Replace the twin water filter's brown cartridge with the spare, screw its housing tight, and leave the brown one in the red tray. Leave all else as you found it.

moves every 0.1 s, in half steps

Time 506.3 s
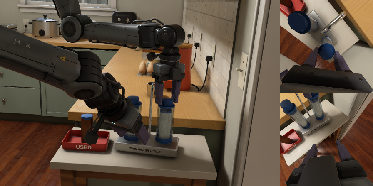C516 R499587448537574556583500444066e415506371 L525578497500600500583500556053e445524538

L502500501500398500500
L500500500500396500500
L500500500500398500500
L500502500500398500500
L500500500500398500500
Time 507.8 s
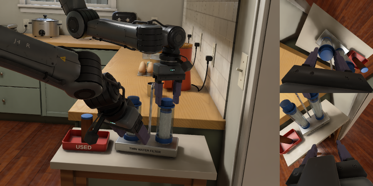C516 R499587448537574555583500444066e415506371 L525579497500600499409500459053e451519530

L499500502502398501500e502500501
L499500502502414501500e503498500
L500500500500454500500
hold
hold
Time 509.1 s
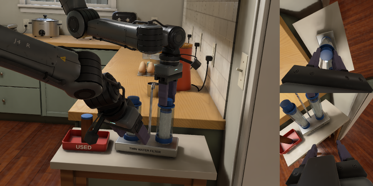C516 R499587448537574556583500444066e415506371 L525579497500600500440500420039e452519530

L500500500500518500500
L500500500500558500490
L500500500500590500500
L500500500500600500500
L500500500501602498500
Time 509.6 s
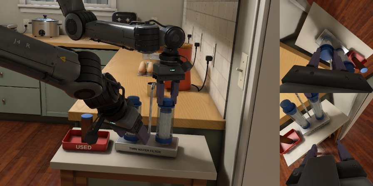C516 R499587448537574556583500444066e415506371 L525579497500600500403500476039e449521534

L500500500501604498500
L503500500501604498500
L503500500500602500500
L503500500500602500500
L503500500501602498500
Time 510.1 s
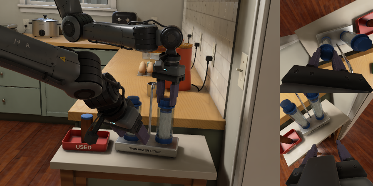C516 R499587448537574556583500444066e415506371 L525579497500600500427500569039e446523537

L503500500500602500500
L503500500498602499500
L503500500498604499500
L503500500498604499500
L504500498498602499500
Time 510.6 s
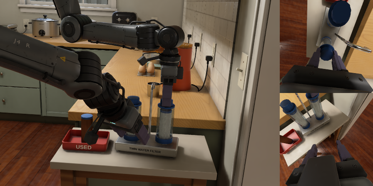C516 R499587448537574556583500444066e415506371 L525579497500600500517500598039e444524538

L502500497498602499500
L502500497498602499500
L502500497498602499500
L502500497498602499500
L502500497500602500500
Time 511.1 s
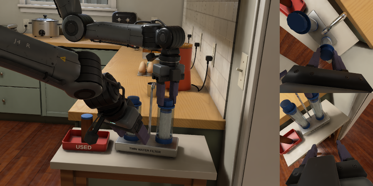C516 R499587448537574556583500444066e415506371 L525579497500600501592500540039e446524538

L502500497500604500500
L502500497499602502500
L502500497499602502500
L501500496500602500500
L500500497500604500500
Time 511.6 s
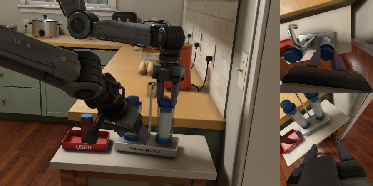C516 R499587448537574556583500444066e415506371 L525579497500600500584500445039e451521538

L500500497500604500500e537480501
L500500497500602500500e536480503
L500500497500602500500e516492502
L500500497500602500500e504498501
L500500497500604500500e502500501
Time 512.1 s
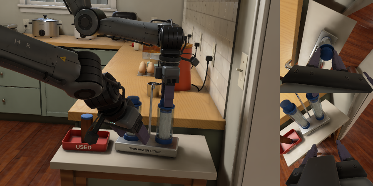C516 R499587448537574556583500444066e415506371 L525579497500600500500500400039e457518538

L501500498500588500514e500500500
L501500498500546500500
hold
hold
hold
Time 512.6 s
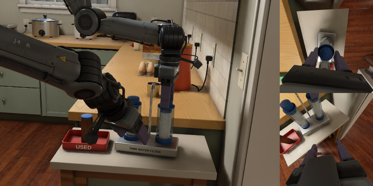C516 R499587448537574556583500444066e415506371 L525579497500600500470500405053e457518538

hold
L499500502
hold
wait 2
L501500498500458500500
L500500500500414500500
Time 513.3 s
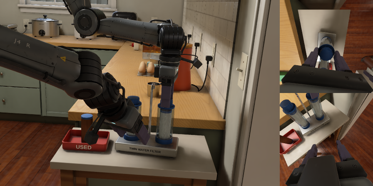C516 R499587448537574556583500444066e415506371 L525579497500600500483500401053e456519538

L497502500500398500500
L500500500500398500500
L501500498501400498500
L500500500501400498500
L499500502500398500500
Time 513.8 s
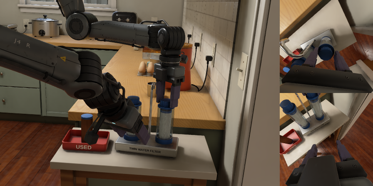C516 R499587448537574556583500444066e415506371 L525579497500600500572500431053e449522538

L500500500500398500500
L500500500500400500500
L500500500500400500500
L500500500500400500500
L500500500500400500500
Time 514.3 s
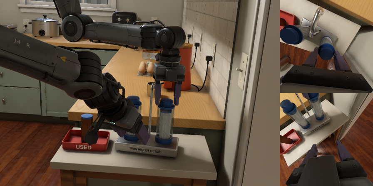C516 R499587448537574556583500444066e415506371 L525579497500600500598500521053e445524538

L500500500500400500500
L500500500500398500500
L500500500500398500500
L500500500502400501500
L502500501502400501500
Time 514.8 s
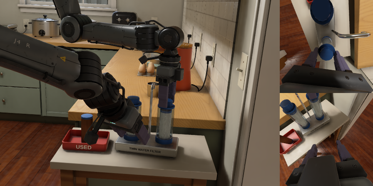C516 R499587448537574556583500444066e415506371 L525579497500600500538500593053e444524538

L503500500501400498500
L500500500501398498500
L498500499500398500500
L498500499500400500500
L500500500500400500500
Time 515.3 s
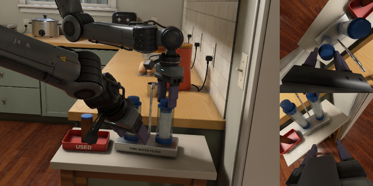C516 R499587448537574556583500444066e415506371 L525579497500600500445500583053e446523536

L502500501500398500500
L500500500500398500500
L500500500500400500500
L500500500500400500500
L500500500500400500500e510492487
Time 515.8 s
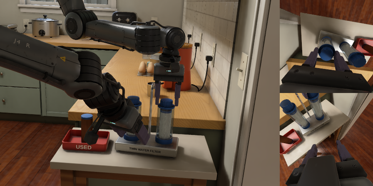C516 R499587448537574556583500444066e415506371 L525579497500600500400500501053e450520531

L500500500502406501500e504498498
L499500502502442501500
L502498501500480500500
L501500498
L500500500500500500481
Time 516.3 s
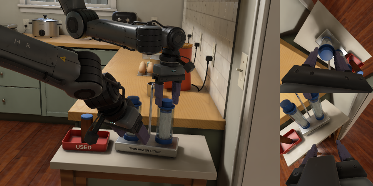C516 R499587448537574556583500444066e415506371 L525579497500600500410500457053e451519531

hold
hold
hold
hold
hold
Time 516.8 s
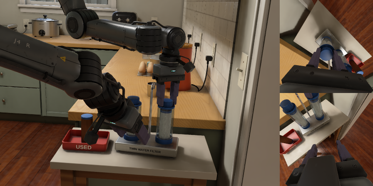C516 R499587448537574556583500444066e415506371 L525579497500600500410500457039e451519531

L500500500500508500500
L500500500500544500492
L500500500500582500500
L500502500500598500500
L502502501500602500500
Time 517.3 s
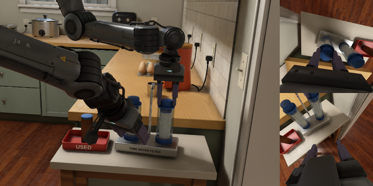C516 R499587448537574556583500444066e415506371 L525579497500600500401500517039e448521534

L502502501500602500500
L502502501501602498500
L503502500501602498500
L503502500501602498500
L503502500500602500500
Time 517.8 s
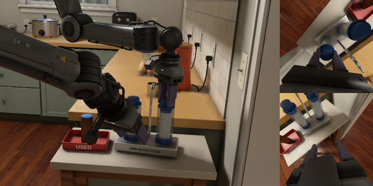C516 R499587448537574556583500444066e415506371 L525580497499600500458500591039e445524537

L503502500500602500500
L503502500498602499500
L504502498498602499500
L504502498498602499500
L504502498498602499500
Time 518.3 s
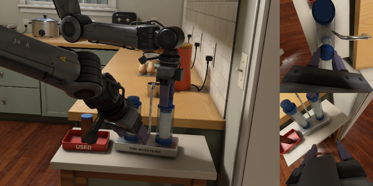C516 R499587448537574556583500444066e415506371 L525580497500600500551500586039e444524539

L502502497498604499500
L502502497498602499500
L502502497498602499500
L502502497500602500500
L502502497500602500500
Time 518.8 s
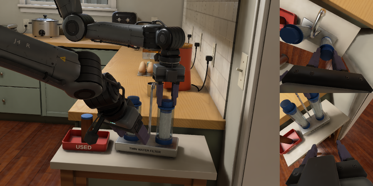C516 R499587448537574556583500444066e415506371 L525580497500600500600500506039e446523538

L502502497500600500500
L501502496500594500500
L501502496500588500500
L501502496500582500500
L501500498500578500500
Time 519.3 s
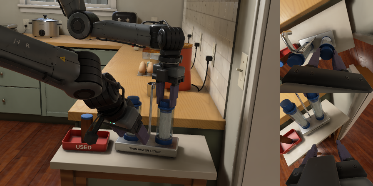C516 R499587448537574556583500444066e415506371 L525580497500600500574500432040e451521538

L503500500499576502500
L503500500499572502500
L503500500500568500500
L501500498500560500500
L501500498500536500500
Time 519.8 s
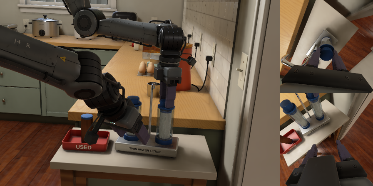C516 R499587448537574556583500444066e415506371 L525580497500600500527500404040e456519539

L500500497500518500500
hold
hold
hold
L501500498500504500525
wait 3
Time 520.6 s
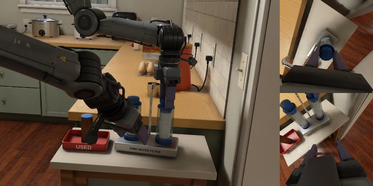C516 R499587448537574556583500444066e415506371 L525580497500600500523500403052e457518539

hold
hold
hold
Le482510496
Le471516495
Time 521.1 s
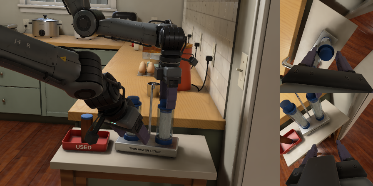C516 R499587448537574556583500444066e415506371 L525580497500600500522500402064e455519538

Le472516496
Le476512499
Le476512501
Le479510501
hold
